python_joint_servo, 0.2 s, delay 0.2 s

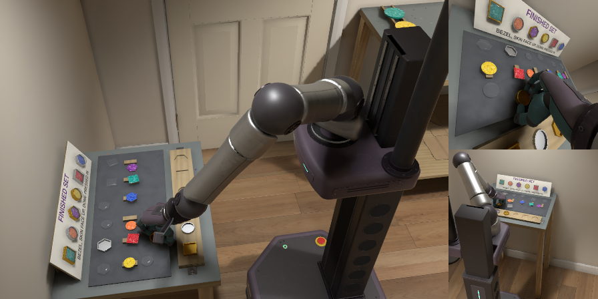R joints -43 61 -27 99 127 -15 -58, 562 110 845, 0 0 -100, 79 -62 0, 19, tips 17 23 106, 17 70 108, 6 44 70, -10 40 62, -21 39 56. Torso joints 766. Base. Camera 486 878 1917, -10 -71 -70, -99 15 -1
arm.servo_j([-0.759, 1.066, -0.465, 1.734, 2.216, -0.254, -1.020])
arm.gripper.move(0.019)
arm.move_thumb(0.017, 0.023, 0.106)
arm.move_index(0.017, 0.070, 0.108)
arm.move_middle(0.006, 0.044, 0.070)
arm.move_ring(-0.010, 0.040, 0.062)
arm.move_little(-0.021, 0.039, 0.056)
torso.move(0.766)
base.move(0.000, 0.000, 0.000)

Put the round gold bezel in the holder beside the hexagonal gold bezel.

arm.servo_j([-0.782, 0.961, -0.549, 1.880, 2.156, -0.181, -1.073])
arm.gripper.move(0.004)
arm.move_thumb(0.017, 0.026, 0.105)
arm.move_index(0.018, 0.066, 0.107)
arm.move_middle(0.006, 0.044, 0.067)
arm.move_ring(-0.010, 0.041, 0.060)
arm.move_little(-0.021, 0.040, 0.055)
